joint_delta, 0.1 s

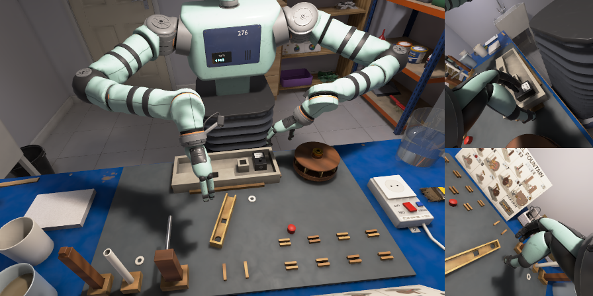R joints 74 52 -68 107 72 -85 92, 543 -115 184, 0 0 -100, 99 14 0, 43, tips 13 11 104, 17 67 105, 4 66 105. L joints 48 65 -57 126 110 -67 -2, 313 129 122, -24 2 -97, -9 99 4, 56, tips 13 -5 105, 18 -74 105, 4 -73 105. Torso joints 253. Base. Camera 934 -70 650, -75 0 -66, 7 100 -7

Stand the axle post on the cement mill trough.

R499501500501500501499501t500500500i500500499m500500500 L501498499501498500503499t500500500i500500500m500500500 B500497500
